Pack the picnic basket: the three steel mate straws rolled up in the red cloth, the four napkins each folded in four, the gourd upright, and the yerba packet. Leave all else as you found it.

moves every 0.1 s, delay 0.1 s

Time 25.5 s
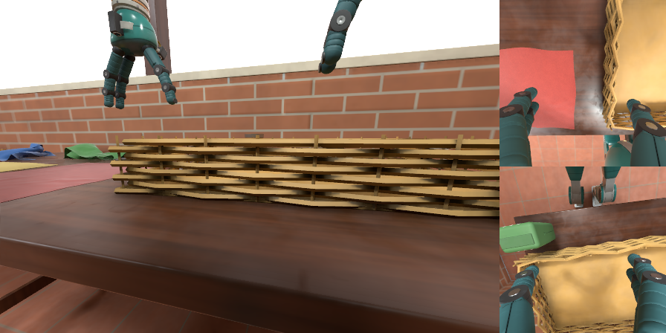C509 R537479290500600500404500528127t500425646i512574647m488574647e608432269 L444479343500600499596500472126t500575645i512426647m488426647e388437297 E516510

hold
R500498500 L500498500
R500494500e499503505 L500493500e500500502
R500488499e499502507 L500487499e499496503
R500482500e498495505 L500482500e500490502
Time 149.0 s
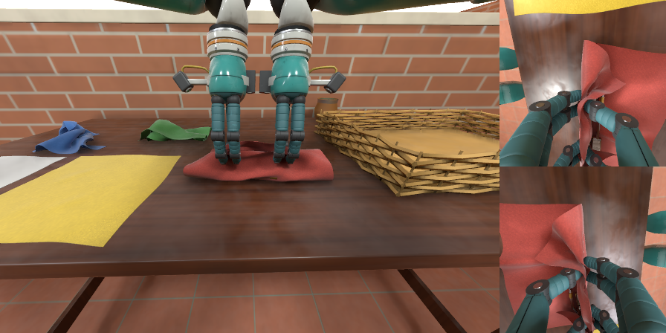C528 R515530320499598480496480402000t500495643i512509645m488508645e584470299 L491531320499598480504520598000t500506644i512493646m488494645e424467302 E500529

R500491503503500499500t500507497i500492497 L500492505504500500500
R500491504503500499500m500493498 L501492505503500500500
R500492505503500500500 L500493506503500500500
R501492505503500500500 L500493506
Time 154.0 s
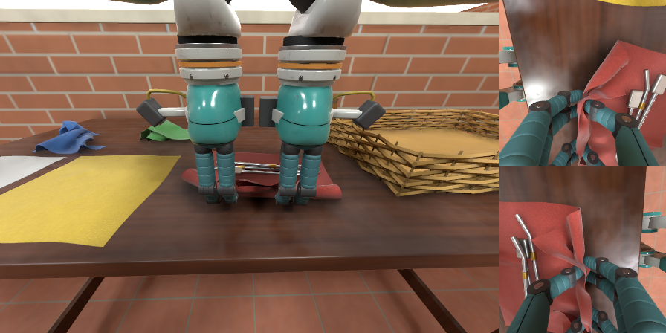C528 R514538302500600508496508400000t500495643i512508646m488508646e589473297 L491538303500600508504492600000t500506644i512493646m488494645e417469300 E500529

R500498492t500494501i500503500m500504500 L499498493501500500500t500506500i500495499m500494500
R500497491t500492502i500504501m500505501 L499497491t500507501i500495500m500494501e500495500
R500495491t500483502i500514501m500514501 L499496490t500516502i500486501m500485502
R499494492t500492502i500506501m500506501 L500495492t500507501i500494501m500494501
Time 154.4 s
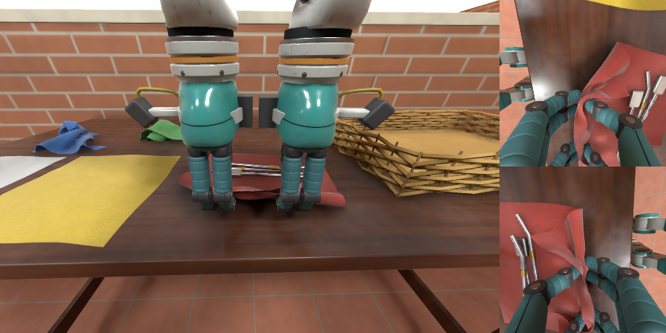C528 R514537299501600509496509400006t500489644i512511646m488511646e588472297 L490537299500600509504491599005t500511644i512489646m488489646e417468300 E500529

R499495493t500491500i500509500m500509500 L500495494t500509501i500491501m500491501
R500496496m500505500 L500495496m500495500
R500498498t500496500
hold
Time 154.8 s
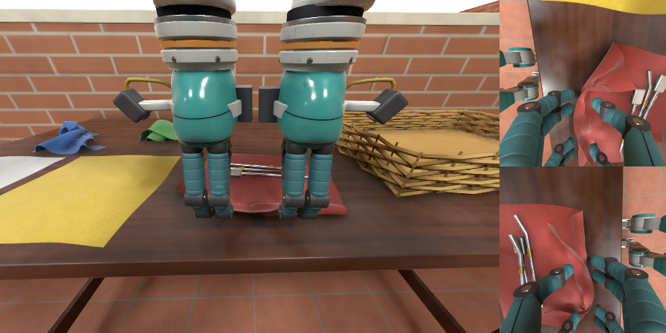C528 R514535296501600509496509400026t500478645i512521647m488521646e588471298 L490535297500600509504491599026t500522646i512479647m488479647e417466300 E500529

R500500500
hold
hold
R501495501 L501494500
R503488502 L501488501
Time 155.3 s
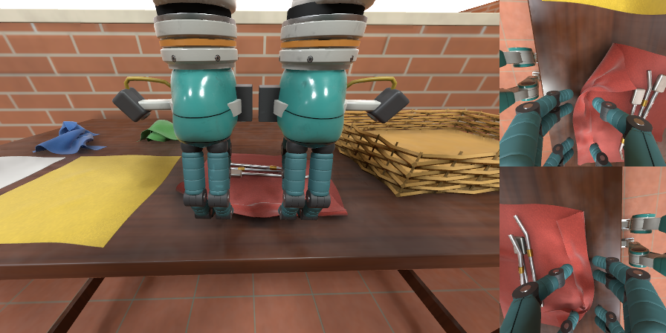C528 R514535296501600509496509400029t500477645i512522647m488522647e588471298 L490534297500600509504491600028t500523646i512478647m488478647e417466300 E500529

R505481503 L502481504
R507478506t500499500i500501500m500501500e508482498 L504479506
R510481512499500500500 L507486511502500500500
R513486518498500500500t500498500i500502500m500502500 L509495515504500500500t500501500
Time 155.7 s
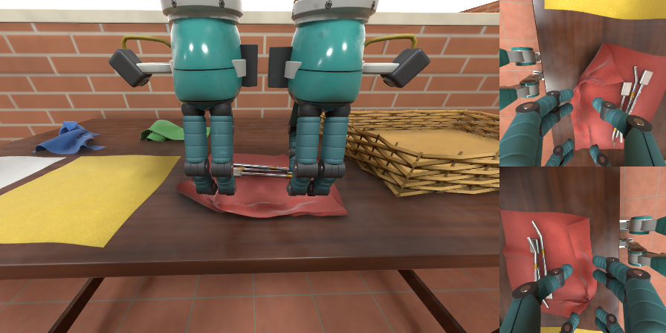C528 R517526298501600509497509400029t500476645i512522647m488522647e591466297 L492526299501600510504490599028t500523646i512478647m488478647e417462300 E500529

R514490521497500500500t500499500m500501500 L509499517505500500500
R513492523497500500500t500499500i500502500m500502500 L509500519506500500500
R512495524498501500500t500499500m500501500 L509500519505500500500
R512496524498501500500t500498500i500502500m500502500 L509500519505500500500i500499500m500499500
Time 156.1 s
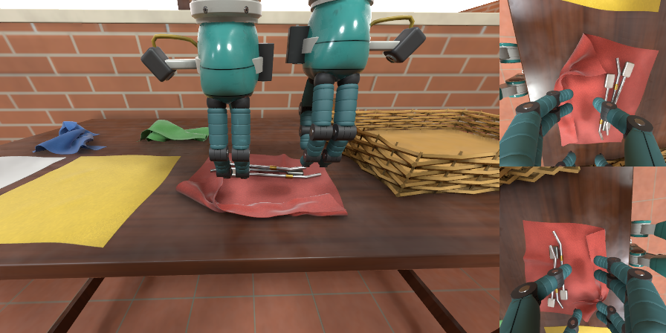C528 R523522308501600505496505400033t500475646i512524647m488524647e596462295 L496526307500599517504483598029t500524646i512478647m488478647e421461301 E500529

R511497525498500500500i500501500m500501500 L508500519505500499500
R509497526498500501500i500501500m500501500 L508500518505500499500
R507498526498500501500 L507500518505500500500
R506500526498500500500 L506501516505500500500
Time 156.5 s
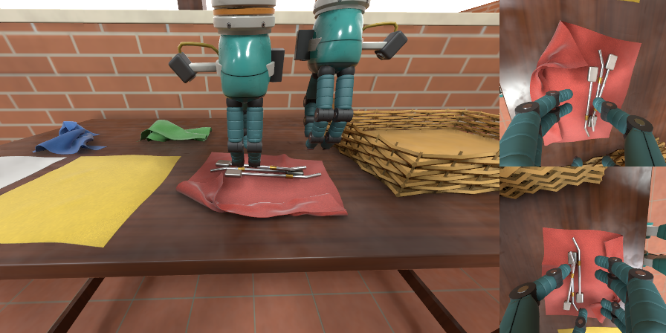C528 R527521319500600501496501400035t500473646i512525647m488525647e598462294 L500526316501597524504476597030t500524646i512477647m488477647e424461302 E500529

R504501527498500500500 L504503515505500499500e504498501
R503502527499500500500 L503506514506500499500
R503503527499500500500 L503508513506500500500
R503504526e489499505 L503509511505500500500
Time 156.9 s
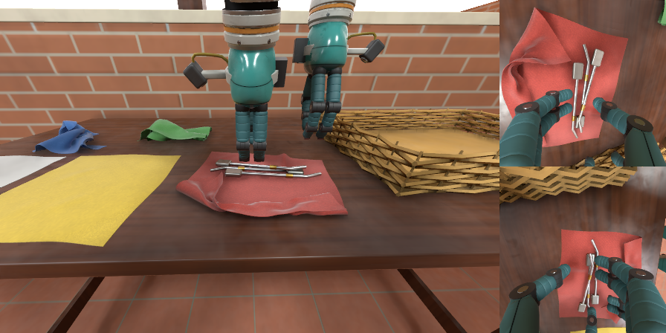C528 R529521331500600498496498400036t500473646i512526647m488526647e595463295 L501527322501595532504468595030t500524646i512477647m488477647e427461302 E500529

R502505521499500500500 L501508508504500500500
R501504515 L501506505503500499500
R501502507
R500500502 L500501501501500500500
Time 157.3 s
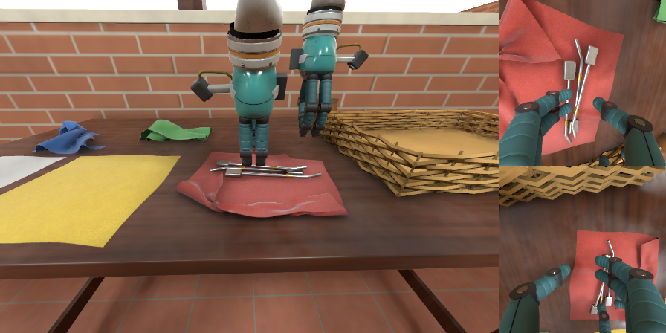C528 R530523339500600496496496400036t500473646i512526647m488526647e591463297 L502531326502593537504463593030t500524646i512477647m488477647e428463302 E500529

hold
hold
L500503500
L500506499
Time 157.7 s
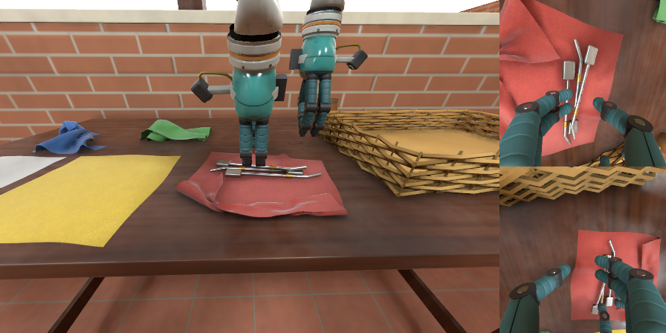C528 R530523339500600497496497400036t500473646i512526647m488526647e591463297 L502531326501593538504462593030t500524646i512477647m488477647e428463303 E500529

L500510499
L500512500
L500511500
L500508500
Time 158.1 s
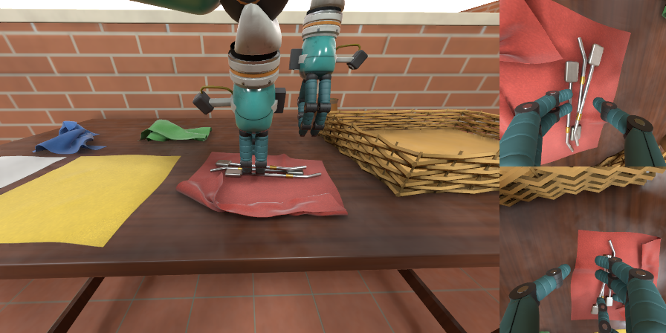C528 R530523339500600497496497400036t500473646i512526647m488526647e591463297 L502535326501593537504463593030t500524646i512477647m488477647e428466302 E500529

hold
L499501500
hold
hold
hold
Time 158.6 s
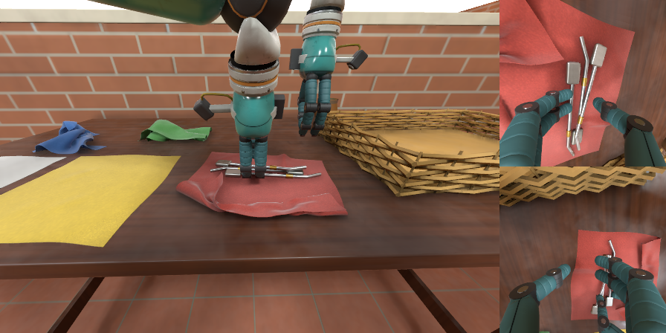C528 R530523339500600497496497400036t500473646i512526647m488526647e591463297 L502537326501593538504462593030t500524646i512477647m488477647e428467302 E500529

L498500500
L497500500
L496501500
L495501501
L494500501
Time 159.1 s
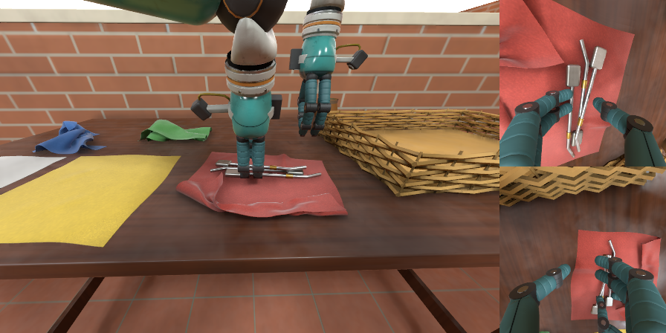C528 R530523339500600497496497400036t500473646i512526647m488526647e591463297 L501537326501593538504462593030t500524646i512477647m488477647e427467302 E500529

L494500500
L495500500
L495500501
L495500501
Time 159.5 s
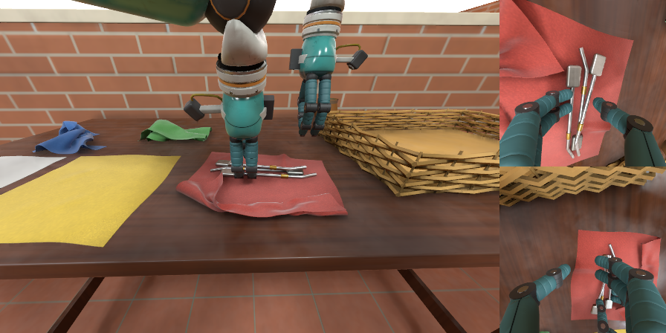C528 R530523339500600497496497400036t500473646i512526647m488526647e591463297 L498537326501593538504462593030t500524646i512477647m488477647e424467302 E500529

L494500501
L495500501
L496500500
L497500500
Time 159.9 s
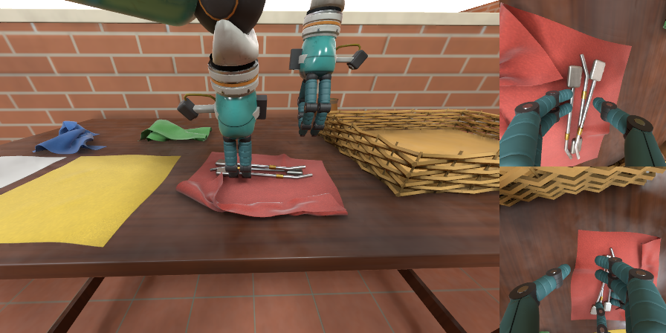C528 R530523339500600497496497400036t500473646i512526647m488526647e591463297 L496537326501593538504462593030t500524646i512477647m488477647e422467301 E500529

hold
hold
hold
R497502499 L501495499
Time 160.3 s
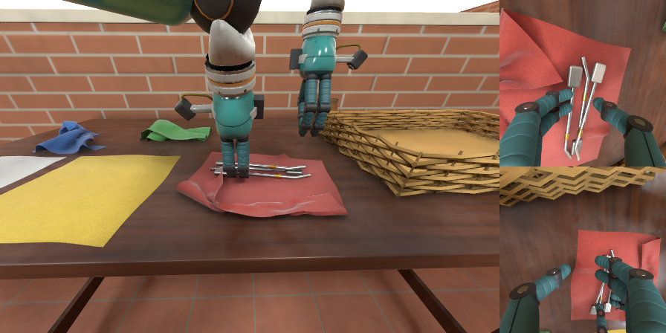C528 R530523339500600497496497400036t500473646i512526647m488526647e591463297 L495537326501593538504462593030t500524646i512477647m488477647e421467301 E500529

R493504498 L501489499t500501500
R490507497 L501485500497499500500
R489509497500499500500 L501484501494499500500t500501500i500498500m500499500
R490509497500497500500 L501489507490498500500
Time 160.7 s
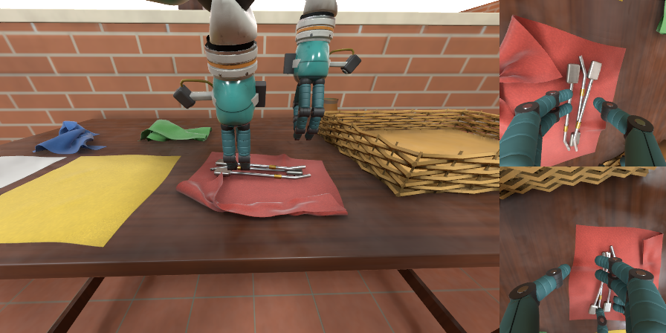C528 R526525338500600497496497400036t500473646i512526647m488526647e589464298 L496532326501594535503465594030t500524646i512477647m488477647e421465301 E500529

R492507497500496500500 L500494513487496500500t500502500m500498500
R494506498500496500500 L500497519485496500500
R495505499500496500500 L501498523485497500500i500499500m500498500
R496504499500497500500 L500499526486497500500
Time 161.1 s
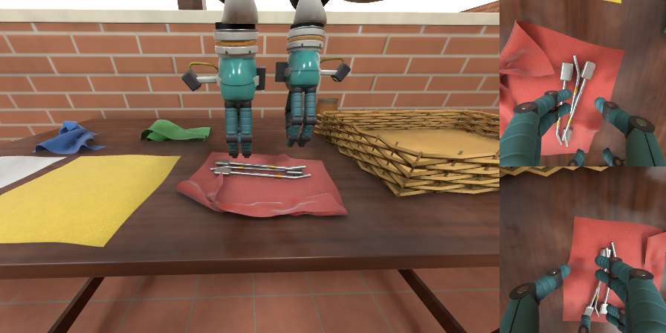C528 R523528337500600497502497400036t500473646i512526647m488526647e587466299 L495530332500599515498485599034t500526646i512475647m488475647e424463302 E500529

R498503500500497500500 L499499526488497500500t500501500i500499500
R499502500 L498499522491498500500
R499500500500499500500 L498500516494498500500
R500500500500499500500 L499500508
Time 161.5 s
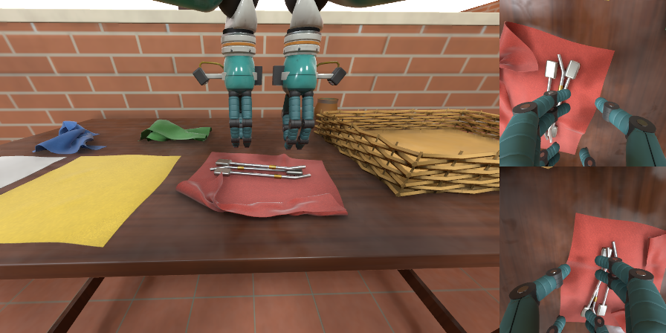C528 R522529337500600497505497400036t500473646i512526647m488526647e585467299 L495530342500600498495502600036t500527646i512475647m488474647e431465303 E500529

R500500500
hold
L500500501500500500500
hold
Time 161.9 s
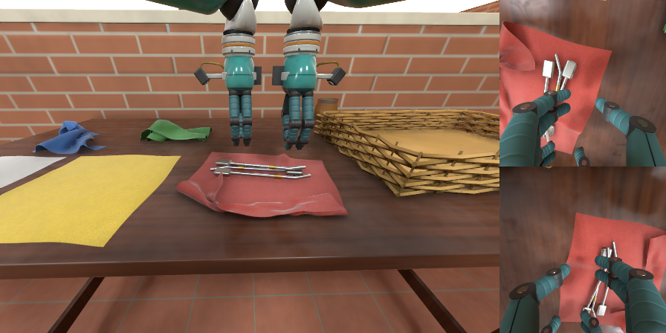C528 R522529337500600497506497400036t500473646i512526647m488526647e585467299 L495530343500600496494504600036t500527646i512474647m488474647e433465303 E500529

L500500500
hold
R500502499500503500500 L501503499500503500500
R500506499500507500500 L503506499501507500500
R500510500501511500500 L505510499501511500500
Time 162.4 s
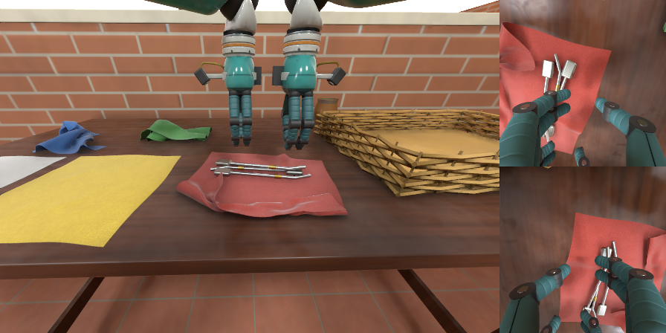C528 R522530337500600497505497400036t500473646i512526647m488526647e585467299 L495530343500600496496504600036t500527646i512474647m488474647e433465303 E500529

R499513500501514500500 L505512498501514500500
R500515499500512500500 L503514498501512500500
R500515500500507500500 L501515499501507500500
R500512500501503500500 L500513500500503500500
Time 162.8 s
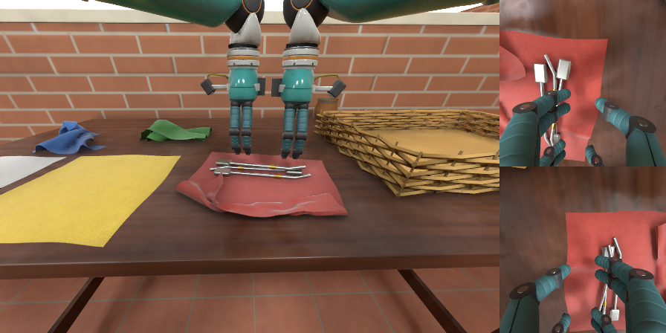C528 R522535337500600497487497401036t500473646i512526647m488526647e586470299 L497535342500600498513502599036t500527646i512474647m488474647e435468303 E500529

R500509500 L500509500
R500504500500500500500
L500501500
hold
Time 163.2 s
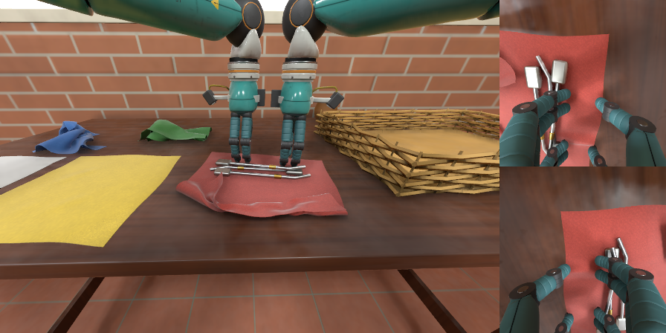C528 R522539337500600498484498401036t500473646i512526647m488526647e585473298 L497539342499600498516502599036t500527646i512474647m488474647e435470303 E500529

R500500500
hold
R500502500 L500502500
R500503500 L500503500
R500504500 L500504500
R500504500 L500503500
